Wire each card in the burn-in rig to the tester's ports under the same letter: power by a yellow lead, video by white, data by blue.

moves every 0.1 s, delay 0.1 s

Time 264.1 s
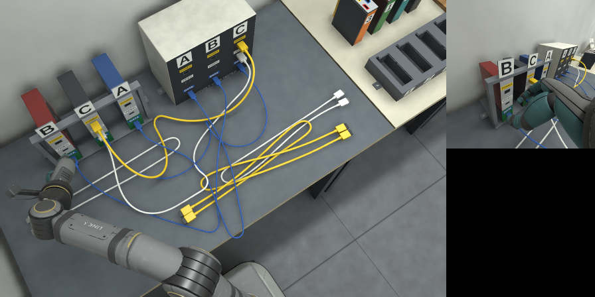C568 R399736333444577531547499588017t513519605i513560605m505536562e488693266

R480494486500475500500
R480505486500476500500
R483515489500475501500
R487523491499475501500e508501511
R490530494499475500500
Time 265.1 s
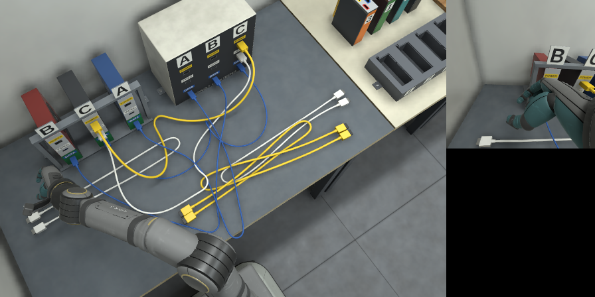C568 R387747323438577487479500598017t513519605i513560605m505536562e493693273

R492536497500476501500
R493532497500479501500
R494527497500484501500
R496521497500490500500
R497514498
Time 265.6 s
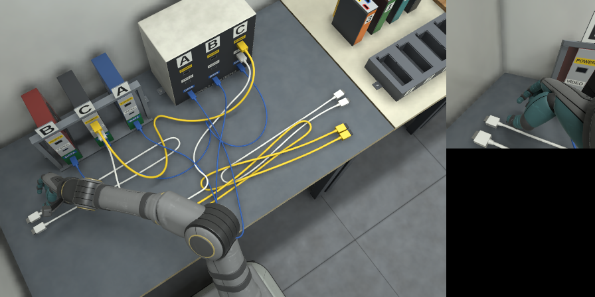C568 R384761321445577468450500586017t513519605i513560605m505536562e496703289

R499507499499498500500
hold
hold
R500499500500500500500
R500499500
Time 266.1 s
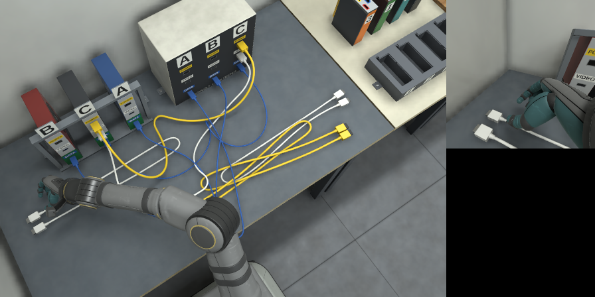C568 R384765320446577465446500584017t513519605i513560605m505536562e496706292

R500500500t500501500i500498500
R497506498t500506499i500495499
R493512495500499500500t500501500i500499500
R487521492
R483526490
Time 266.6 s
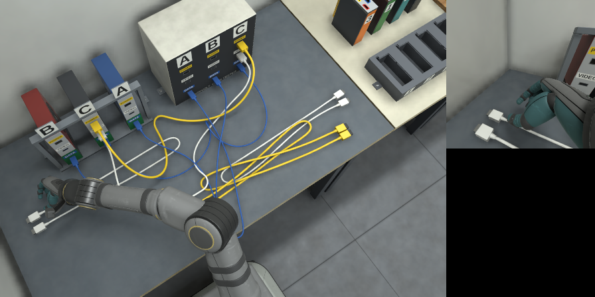C568 R383766320446577465446500584012t513522604i513557605m505536562e494706292

R483528489
R484525489
R488519492
R491512494
R495506497
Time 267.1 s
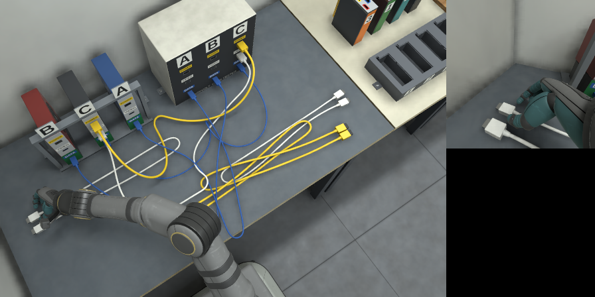C568 R376776316447577465445500583015t513520604i513559605m505536562e485709290

hold
hold
Rt500502500i500498500
Rt499505500i499496500
Ri499495500
Rt499505500i499495500
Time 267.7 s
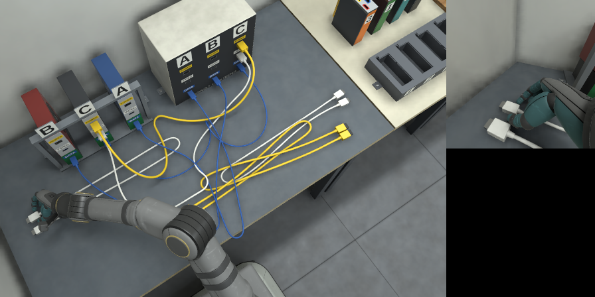C568 R375778315447577465445500583013t513521605i513558605m505536562e484710289

Rt499505500i500495500
Rt500505500i501494500
Rt501510497i502489497m500500499
Rt502520492i504479492m500500498
Rt502525489i504476488m501500497
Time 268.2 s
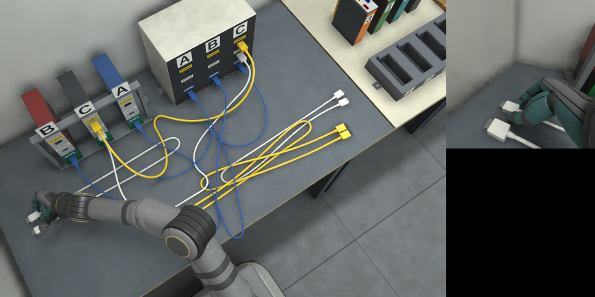C568 R375778315447577465445500584007t513525605i513554606m505536562e484710289

Rt501518493i502484493
Rt501513496i500488496m500500497
Rt501512496i500488496
Rm500500497
hold
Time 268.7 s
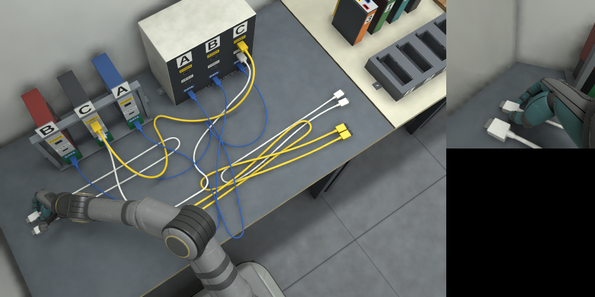C568 R375778315447577465445500583006t513526604i514553605m505536558e484710289

hold
R501497500m500500498
R502493499500501500500
R505484498500504500500
R509474495500508500500m500501498
R515463491500513500500
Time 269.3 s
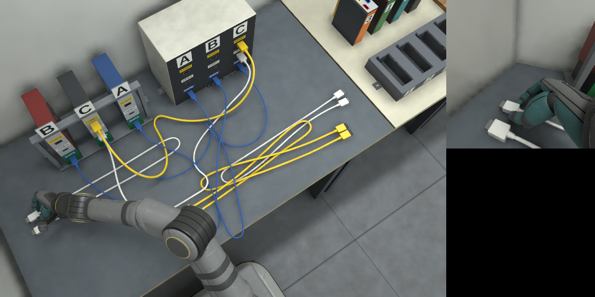C568 R375776315446577466446500584006t513526604i513553605m505536555e484708288

R521454489500518500500
R525448487500522500500t502513496i502485495m500501499e513459438
R529446487499525501500t502516494i502483493
R533449490500526501500t502519493i503480492
R538455494500526501500t502522491i504478490
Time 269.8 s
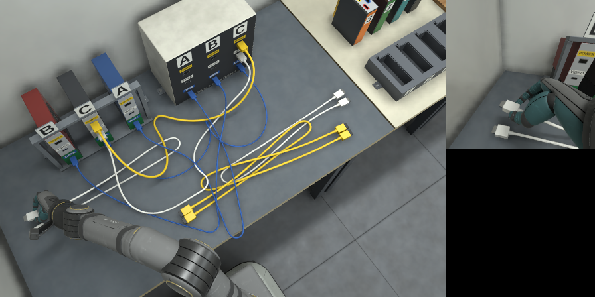C568 R383760311440577479467500594007t514526604i513553605m506538553e487693268

R543463499500526500500t503525490i505476489
R548469502500526499500t503527488i505474487
R550474505500526499500
R552476506500526499500
R552477507500526499500
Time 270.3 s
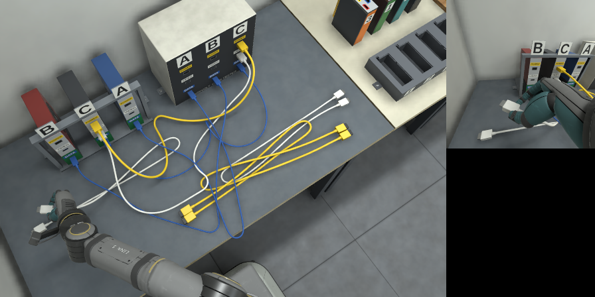C568 R399744310436576501502500600006t514526604i513553605m506538552e499686253

R552477507500526499500
R553480510500524499500
R554484515500523499500
R557489522500520499500
R559493528500518499500
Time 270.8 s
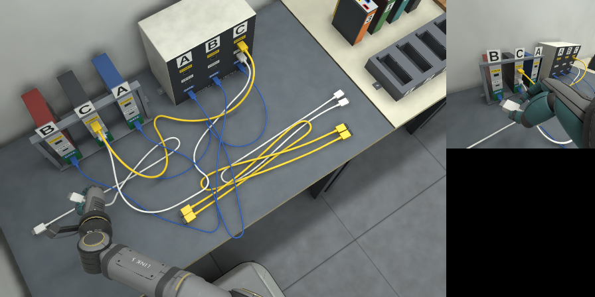C568 R420736314439576522535500594006t514527604i513553605m506538552e511684247

R560497532499517499500t503524490i504476489
R561499535499516499500t502516494i503483494
R561500536500515500500t501511496i501488496
R561501537500514500500
R562500537500515500500
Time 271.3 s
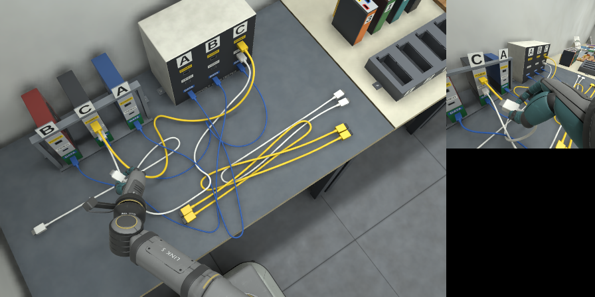C568 R444734327447577535556501583007t514526604i514553605m506538552e519684243

R561500537500515499500
R560500538500514499500
R557501541500513499500
R552501546500512499500
R546501552500510499500
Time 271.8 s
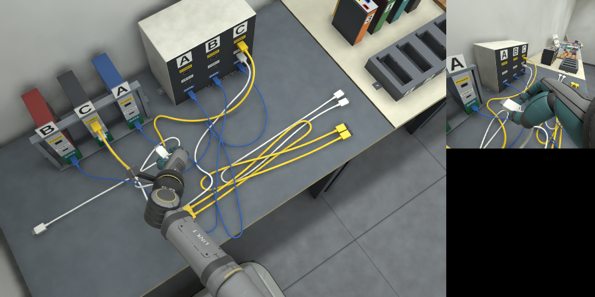C568 R468734342455577545571501571007t514526604i513553605m506538552e521685242

R540500558500508499500
R535500562500506500500t500514496i502486495
R532500565500505500500t500517495i503484494
R532499566500505499500t501520493i504481492
R531499566500505499500t501522492i504478491
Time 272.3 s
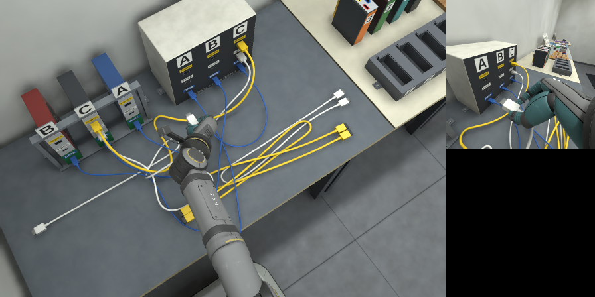C568 R484735364460578549578501562007t515526604i513553605m506538552e512684252

R531500566500505499500t501525490i504476489
R529503564500505499500t502527488i503473487
R528508560500505500500i504474487
R523518551500504500500
R520530543500504500500t501527488
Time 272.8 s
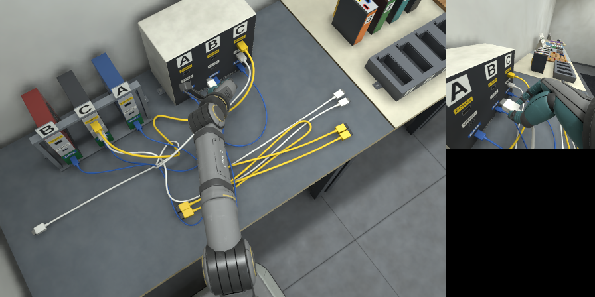C568 R496735390465579551582500557007t515526604i513552605m506538552e503690272

R513541533500504500500
R508547526
R502543521500502499500
R498535518
R496523514500501499500t500520492i504480492
